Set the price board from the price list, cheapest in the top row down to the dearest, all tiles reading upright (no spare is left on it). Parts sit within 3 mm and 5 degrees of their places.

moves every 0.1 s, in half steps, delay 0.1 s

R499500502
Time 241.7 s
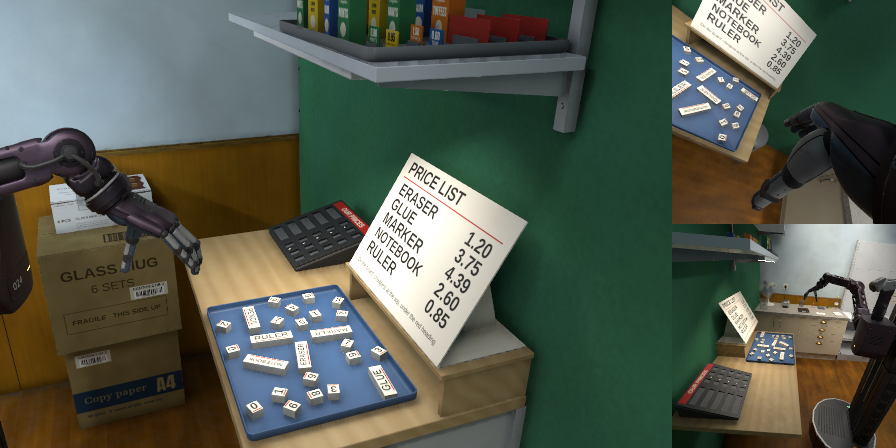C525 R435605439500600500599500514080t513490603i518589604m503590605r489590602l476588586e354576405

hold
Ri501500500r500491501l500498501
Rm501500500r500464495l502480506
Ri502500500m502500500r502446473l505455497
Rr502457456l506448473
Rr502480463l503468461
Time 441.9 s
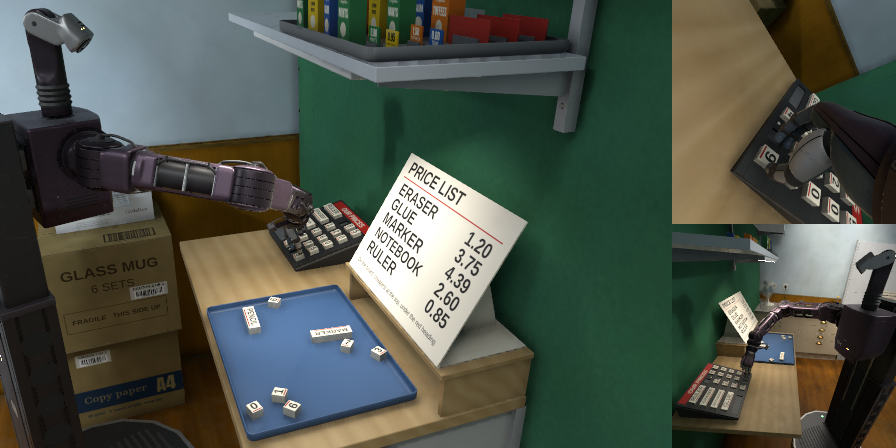C525 R473678605522597508462501592026t513520604i520559605m506559605r492535549l482534545e456607525

R476466482r500499504
R484484488r500499504l501499503
Rr500500503
Rl500500501
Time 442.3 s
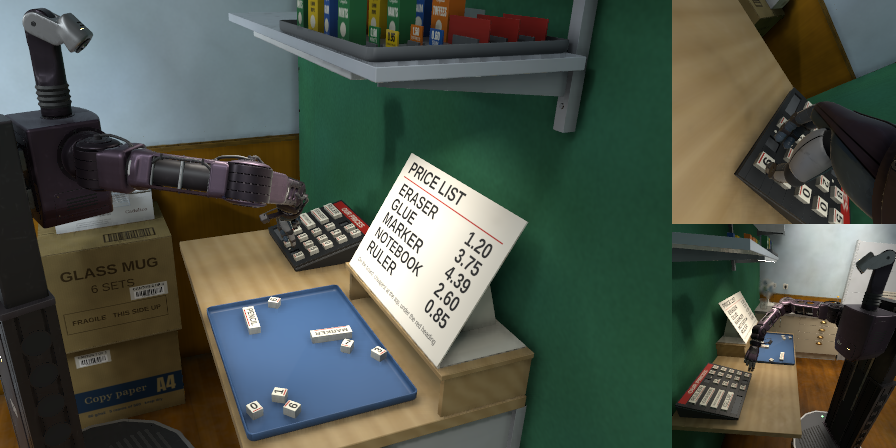C525 R470672602522597508462501593027t513520604i520559605m506559605r492533554l482533549e456602519

Rl500500501
R498500502
B499498504
B494490517
B489479534
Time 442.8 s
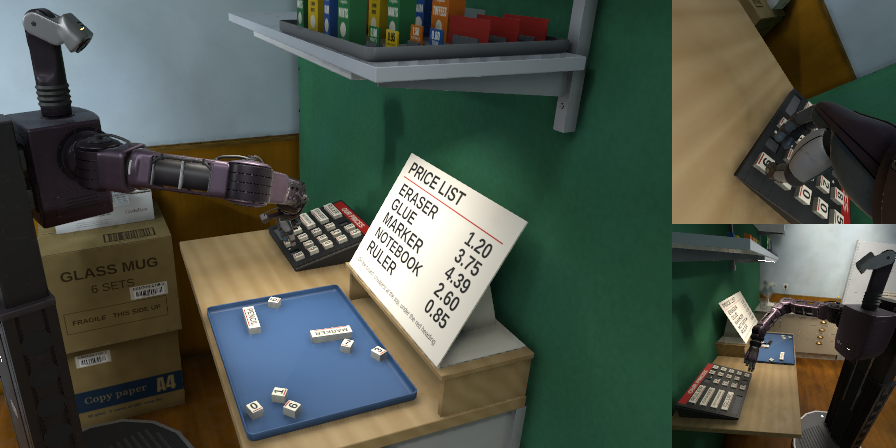C525 R469672603522597508460502592027t513520604i520559605m506559605r492534555l482533550e457603520

B484469550
R500498494502502500500 B481462561
B479458567
B479458567
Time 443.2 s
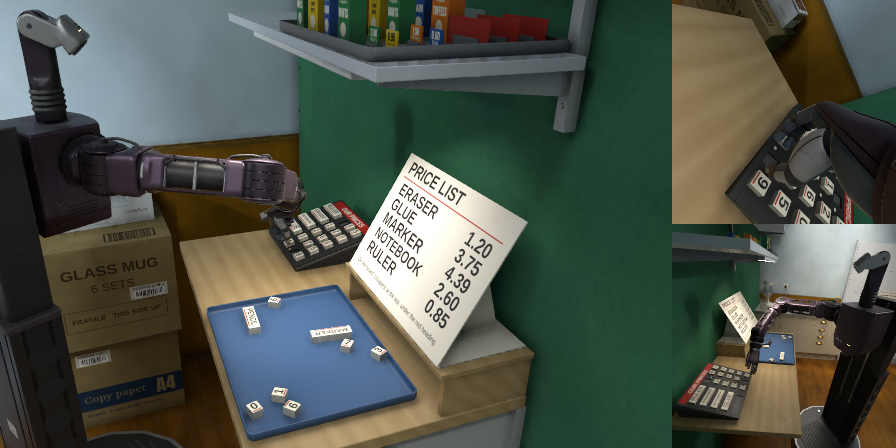C525 R464672607520597512446501584027t513520604i520559605m506559605r492534555l482533550e465603523

B481462561
B484469550
B489480533
B495491515
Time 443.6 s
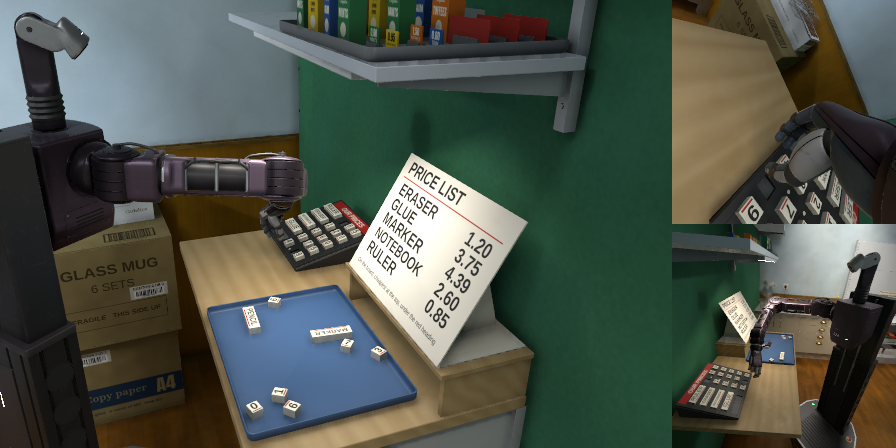C525 R459672610518597515435501576027t513520604i520559605m506559605r492534555l482533550e471602527

hold
hold
hold
hold
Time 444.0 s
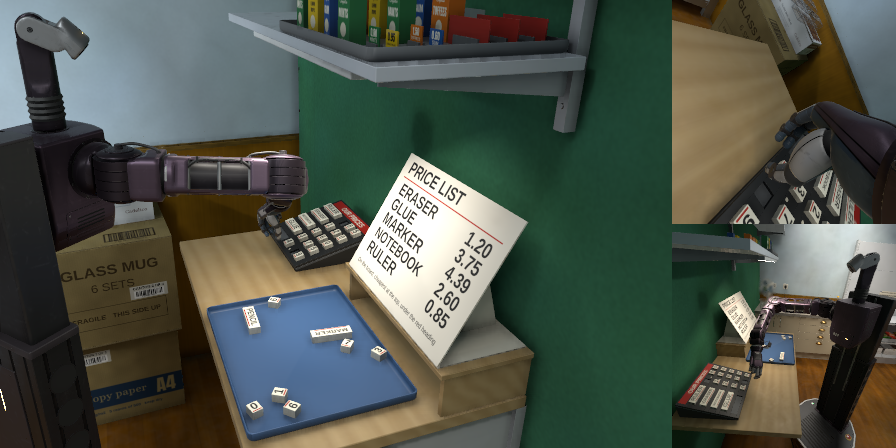C525 R458672611518597515434501575027t513520604i520559605m506559605r492534555l482533550e472602528

hold
hold
hold
R498500482t500498500i500502500m500502500
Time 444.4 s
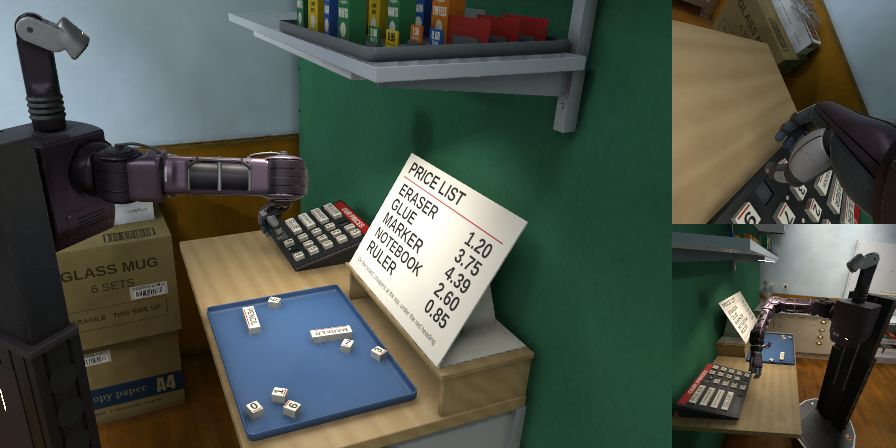C525 R458672611518597515434501575027t513520604i520559605m506559605r492534555l482533550e472603528

R501500458
R504502427
R503502405
R503504382497502503500
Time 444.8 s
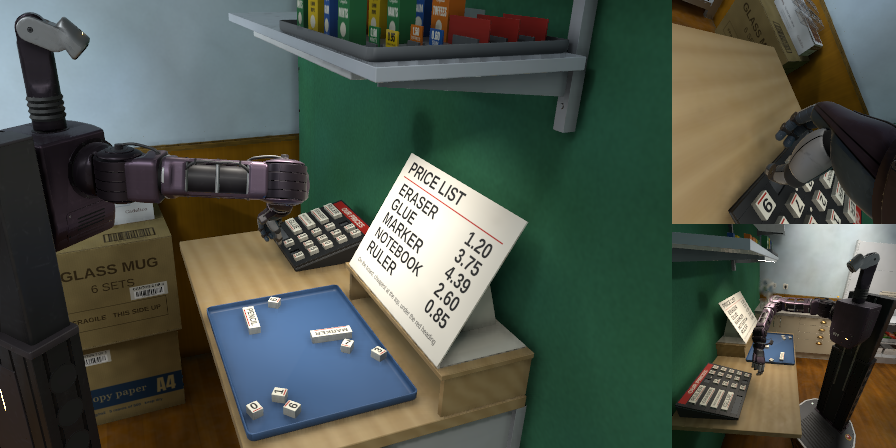C525 R459673599518597515434501575030t513518604i520561605m506561605r492534555l482533550e473602516

R504502369
R504504361496502505500
R504502361496502505500
R505502359493502506500
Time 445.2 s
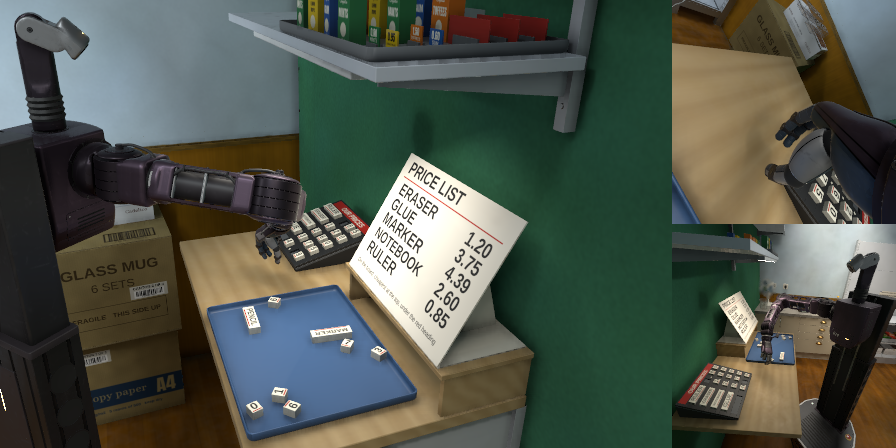C525 R460673572516598513435500576030t513518604i520561605m506561605r492534555l482533550e469602491

R505502359493502506500
R506502362493502506500e433492386
R507500360493502506500e422494392
R507500360493502506500e419496402
